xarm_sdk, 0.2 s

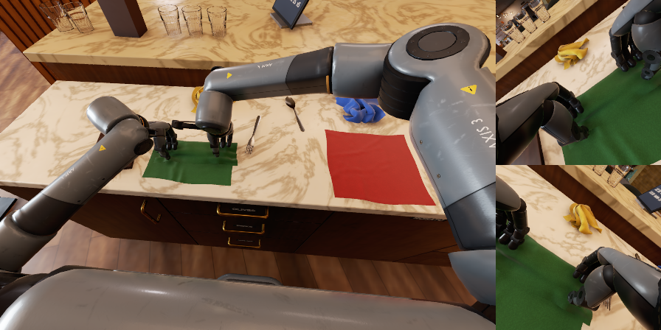R 515 135 34, -15 6 -99, 99 1 -15, 27, tips 17 25 124, 25 68 125, 6 68 125, -15 69 121. L 491 288 33, -14 -7 -99, -99 0 14, 26, tips 17 -25 124, 25 -68 124, 6 -68 124, -14 -68 121. Base. Head 5 56. Camera 121 6 529, 56 5 -83, 8 -100 0
right.set_servo_cartesian([514.7, 134.7, 34.0, -171.2, -3.6, 89.8])
right.set_gripper_position(237)
right.move_thumb(17.0, 25.0, 124.1)
right.move_index(25.4, 68.3, 125.1)
right.move_middle(5.6, 68.1, 124.6)
right.move_ring(-14.5, 68.7, 120.7)
left.set_servo_cartesian([490.8, 287.6, 33.0, 171.9, -3.7, -89.2])
left.set_gripper_position(231)
left.move_thumb(17.1, -25.3, 123.7)
left.move_index(25.4, -67.9, 124.3)
left.move_middle(5.6, -67.9, 124.4)
left.move_ring(-14.5, -68.4, 121.1)
base.move(0.0, 0.0, 0.0)
head.move(4.7, 55.8)

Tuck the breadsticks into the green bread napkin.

right.set_servo_cartesian([520.0, 134.2, 33.8, -171.2, -3.6, 89.8])
right.set_gripper_position(239)
right.move_thumb(16.7, 24.4, 124.0)
right.move_index(25.2, 68.4, 125.0)
right.move_middle(5.6, 68.3, 124.6)
right.move_ring(-14.9, 68.7, 120.7)
left.set_servo_cartesian([499.9, 288.1, 33.2, 172.0, -3.7, -89.2])
left.set_gripper_position(232)
left.move_thumb(16.8, -24.6, 123.7)
left.move_index(25.1, -68.0, 124.2)
left.move_middle(5.6, -68.5, 124.1)
left.move_ring(-14.9, -68.4, 121.1)
base.move(-0.1, 0.0, 0.0)
